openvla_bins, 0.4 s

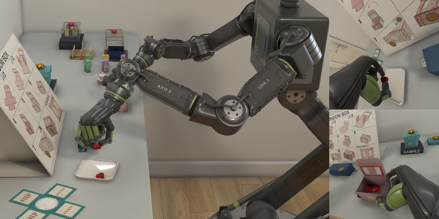R -150 -56 1879, -4 90 -44, -100 -5 -1, 31, tips 15 20 124, 15 89 125, 6 45 63, -10 43 56, -22 42 51. L -183 106 1467, 6 99 16, 85 -14 50, 8, tips 18 -31 107, 19 -62 108, 7 -44 65, -10 -42 57, -22 -41 52. Base. Camera 1576, 4 -91 -41

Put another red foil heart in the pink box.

128 128 128 128 128 128 44 128 128 128 128 128 128 128 128 128 128 128 128 128 128 128 137 111 156 115 176 154 0 128 128 128 128 128 128 128 128 128 128 128 128 128 128 128 128 128 128
